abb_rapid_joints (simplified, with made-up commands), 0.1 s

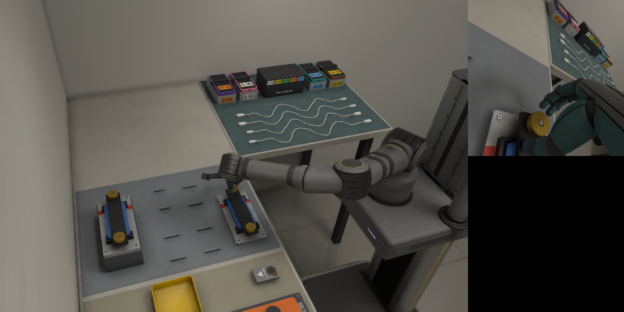R joints -30 80 -75 76 38 73 87, 500 -182 51, -1 -1 -100, -52 -86 1, 44, tips 12 11 105, 20 68 105, 5 68 105. Torso joints 558. Base. Camera 838 715 988, -27 -72 -64, -95 32 4
MoveAbsJ [-30.2,80.0,-75.1,76.2,38.2,73.3,87.5], v10, fine, tool0;
g_MoveTo 44.5;
Set_thumb [12.1,10.6,104.6];
Set_index [20.0,67.9,105.2];
Set_middle [5.2,67.5,105.3];
Set_torso [558.0];
Set_base [0.0,0.0,0.0];

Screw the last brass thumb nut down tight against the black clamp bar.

MoveAbsJ [-30.4,80.0,-75.0,76.3,38.2,73.3,87.5], v10, fine, tool0;
g_MoveTo 37.3;
Set_thumb [13.1,15.6,104.6];
Set_index [20.0,63.9,105.2];
Set_middle [5.2,63.5,105.3];
Set_base [0.2,-0.2,0.0];
